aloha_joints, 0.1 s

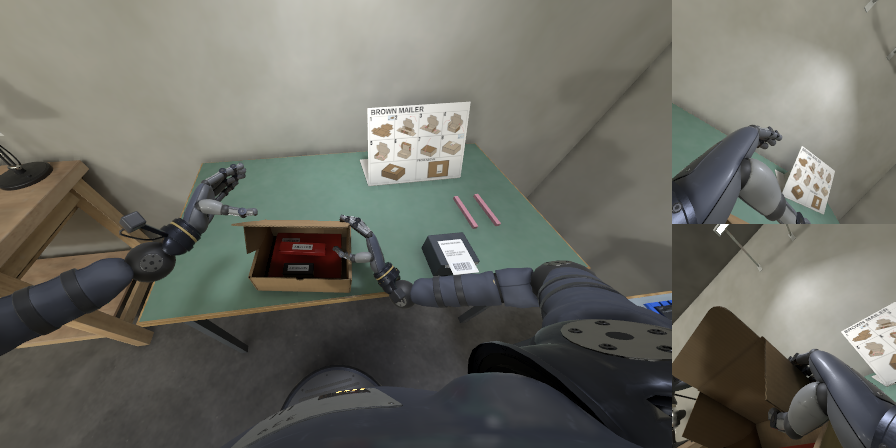R joints 33 50 -91 101 77 65 24, 462 -107 973, 49 87 -1, 69 -38 62, 67, tips 16 20 123, 21 107 124, 4 98 125, -13 101 122, -27 96 107. L joints 61 63 -87 117 108 22 40, 533 92 1136, 19 -98 -6, -97 -17 -19, 96, tips 15 17 120, 21 -111 122, 4 -111 123, -12 -112 119, -28 -109 98. Torso joints 772. Base. Head -13 51. Camera 124 -18 1478, 61 -14 -78, -23 -97 0
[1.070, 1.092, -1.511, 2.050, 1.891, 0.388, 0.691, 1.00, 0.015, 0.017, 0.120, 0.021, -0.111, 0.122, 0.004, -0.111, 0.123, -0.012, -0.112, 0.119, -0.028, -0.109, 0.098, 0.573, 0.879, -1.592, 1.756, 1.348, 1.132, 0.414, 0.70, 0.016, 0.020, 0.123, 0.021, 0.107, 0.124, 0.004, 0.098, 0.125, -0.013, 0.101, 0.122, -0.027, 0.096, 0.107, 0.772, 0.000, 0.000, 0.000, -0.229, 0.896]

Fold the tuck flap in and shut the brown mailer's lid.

[1.005, 1.121, -1.527, 2.092, 1.802, 0.424, 0.710, 1.00, 0.015, 0.017, 0.120, 0.021, -0.111, 0.121, 0.004, -0.111, 0.122, -0.013, -0.112, 0.118, -0.028, -0.110, 0.099, 0.582, 0.886, -1.599, 1.762, 1.344, 1.108, 0.422, 0.55, 0.015, 0.033, 0.122, 0.021, 0.094, 0.127, 0.004, 0.085, 0.125, -0.013, 0.098, 0.123, -0.027, 0.096, 0.107, 0.772, 0.000, 0.000, 0.000, -0.228, 0.896]
